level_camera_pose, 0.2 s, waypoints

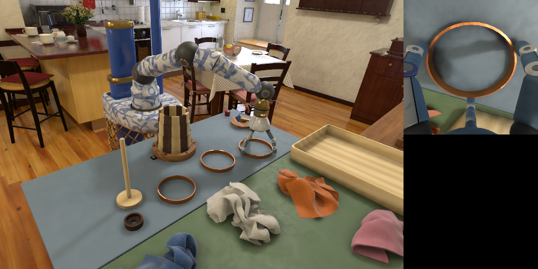R 258 579 951, 0 100 0, 79 0 62, 142, tips 0 -78 146, 70 40 146, -70 41 146. Base. Camera 598, 2 49 87, 100 -4 0
R564645488500600500579500562142t500500500i500500500m500500500 B500500500

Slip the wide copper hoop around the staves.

R564645488500600500579500562140t500497497i494497500m502499500
